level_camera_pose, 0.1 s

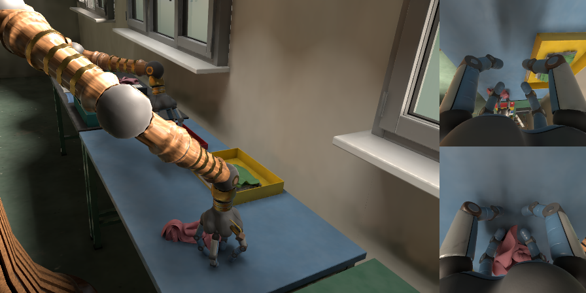R 44 787 939, 0 100 0, -96 0 28, 60, tips 0 -40 179, 40 0 179, 0 40 179, -40 0 179. L -196 615 1514, 23 94 -26, 29 18 94, 64, tips 0 41 179, 41 0 179, 0 -42 178, -42 0 179. Base. Camera 808, 2 40 92, 100 -6 0
R511697485500600500404500528060t500500500i500500500m500500500r500500500 L451654628523594474529518594064t500500500i500500500m500500500r500500500 B500500500

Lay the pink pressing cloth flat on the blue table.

R511697485500600500404500528057t500502500i497500500m500498500r502500500
